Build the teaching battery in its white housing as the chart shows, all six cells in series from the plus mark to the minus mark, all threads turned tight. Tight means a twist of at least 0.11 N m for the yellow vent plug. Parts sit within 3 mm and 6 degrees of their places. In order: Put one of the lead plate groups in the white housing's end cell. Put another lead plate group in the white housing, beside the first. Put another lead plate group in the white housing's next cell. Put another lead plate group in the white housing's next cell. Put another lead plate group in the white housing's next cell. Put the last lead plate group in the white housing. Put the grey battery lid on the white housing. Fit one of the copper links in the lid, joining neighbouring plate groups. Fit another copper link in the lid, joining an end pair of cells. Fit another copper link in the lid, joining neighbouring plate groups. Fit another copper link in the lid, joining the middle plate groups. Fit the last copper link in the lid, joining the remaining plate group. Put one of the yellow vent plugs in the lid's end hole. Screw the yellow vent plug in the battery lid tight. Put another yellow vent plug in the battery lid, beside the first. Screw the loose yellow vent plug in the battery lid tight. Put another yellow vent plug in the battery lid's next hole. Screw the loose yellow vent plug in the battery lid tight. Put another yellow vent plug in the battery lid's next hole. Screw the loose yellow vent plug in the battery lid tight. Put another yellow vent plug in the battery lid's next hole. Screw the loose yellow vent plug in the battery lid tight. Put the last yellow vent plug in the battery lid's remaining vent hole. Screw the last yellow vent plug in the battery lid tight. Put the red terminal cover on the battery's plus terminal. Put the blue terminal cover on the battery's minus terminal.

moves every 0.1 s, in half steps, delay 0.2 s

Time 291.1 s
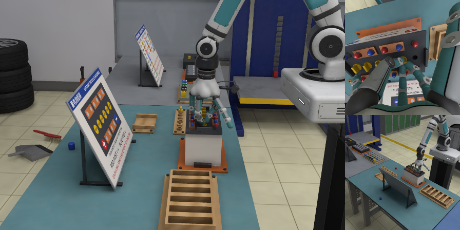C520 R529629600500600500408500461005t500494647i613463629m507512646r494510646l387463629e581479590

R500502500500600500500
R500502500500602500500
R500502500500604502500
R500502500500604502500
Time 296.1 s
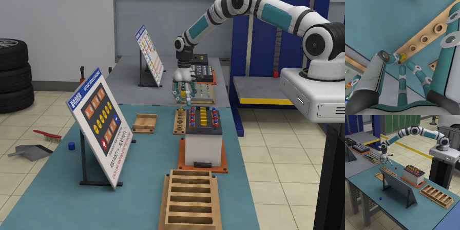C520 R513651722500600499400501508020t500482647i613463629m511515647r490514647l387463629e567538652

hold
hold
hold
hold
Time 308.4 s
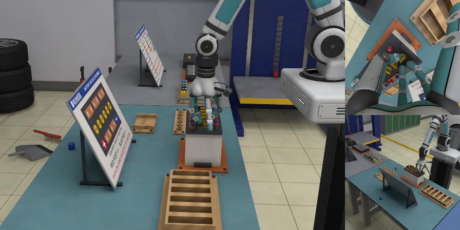C520 R528626591500600500400500503019t500482647i613463629m511514647r490514647l387463629e584478587

R502500502500398500500
R502500502500398500500
R502498500500398500500
R502498500500398500500
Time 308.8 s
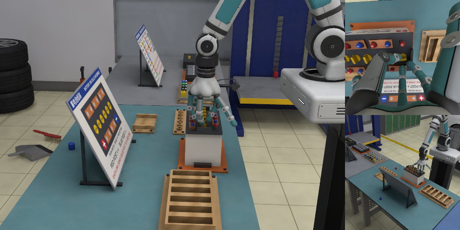C520 R528626591500600500426500432019t500482647i613463629m511514647r490514647l387463629e584478587

R502498502500398500500
R502498502500398500500
R502498502500400500500
R504498500500400500500
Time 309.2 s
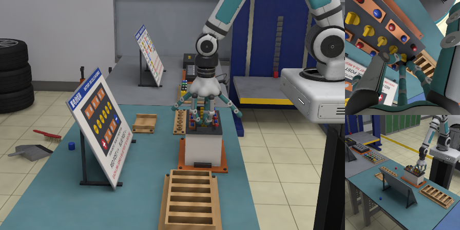C520 R528625591500600500495500400019t500482647i613463629m511514647r490514647l387463629e584478587

R504500500500398500500
R502500502500398500500
R502500502500398500500
R502504502500398500500
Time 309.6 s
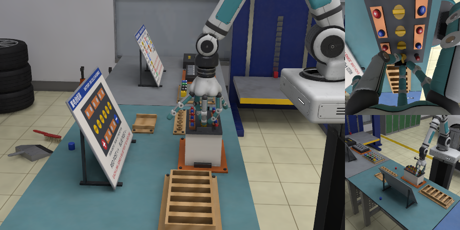C520 R529626591500600500566500425019t500482647i613463629m511514647r490514647l387463629e584478587

R502510500500412500500
R502514500500450500500
R502514502
R502508502
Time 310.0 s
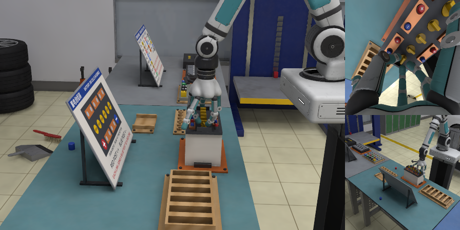C520 R529628591500600500597500475019t500482647i613463629m511514647r490514647l387463629e582479587

hold
hold
Rt500513497m496494499r500499500
Rt500515496m494491496r505492498
Rt500516494m493491495r505491497
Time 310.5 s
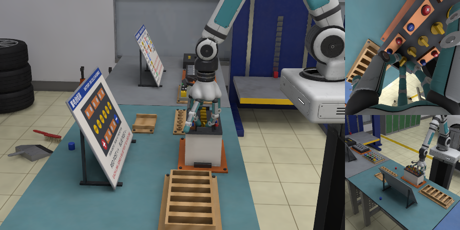C520 R529629591500600500597500476018t500483647i613463629m510514647r491514646l387463629e581479587

Rt500518490m493490494
Rt500519489m492490493
hold
Rm493489492r504492495
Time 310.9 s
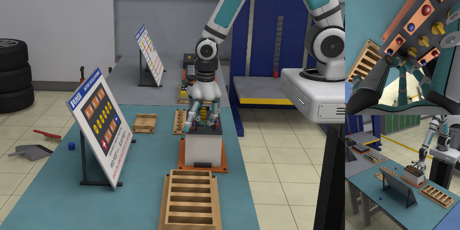C520 R528629591500600500597500476006t500493646i613463629m506509645r492513647l387463629e581479587

hold
hold
R502500502500544500500
R502500502500590500500
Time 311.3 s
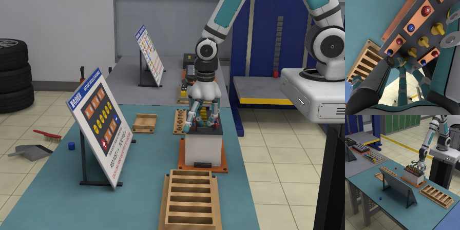C520 R528629591500600500597500476006t500494646i613463629m505510645r492513647l387463629e581479587

R502500502500604502500
R502500502500604502500r502492496
R502500500500604500500r501492497
R502502500500602500500r500493497
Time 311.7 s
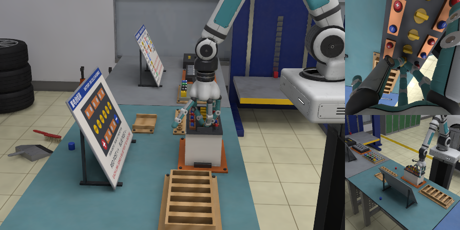C520 R529629592500600500565500424005t500494646i613463629m506510645r494513646l387463629e581479587

R502502500500602500500
R502500500500602500500
R500500500500602500500r501493497
R500500500500602500500
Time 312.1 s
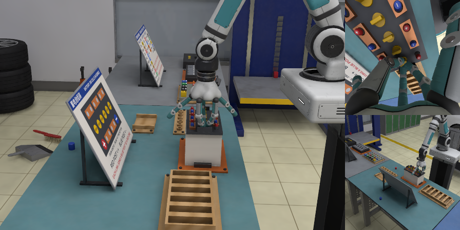C520 R529629592500600499493500400005t500494646i613463629m505510645r493513646l387463629e581479587

R500500500500602500500
R500500500500602500500
R500500500500602500500
R500500500500602500500
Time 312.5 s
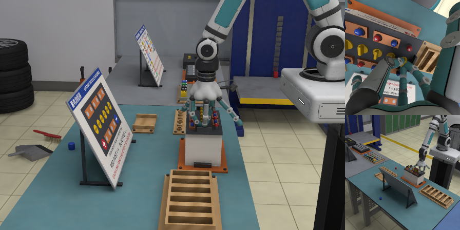C520 R529629591500600500425500433005t500494646i613463629m505510645r493513646l387463629e581479587

R500500500500602500500
R500500500500602500500
R500500500500602500500
R500500502500602500500
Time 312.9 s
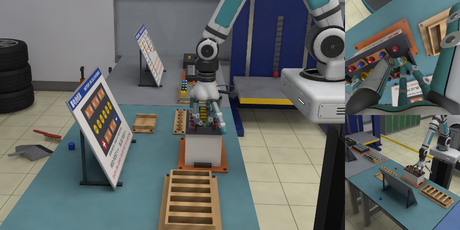C520 R529629591500600500400500505005t500494646i613463629m505510645r493513646l387463629e581479587

R500500502500602500500
R500500502500602500500
R500500502500602500500
R500500502500602500500
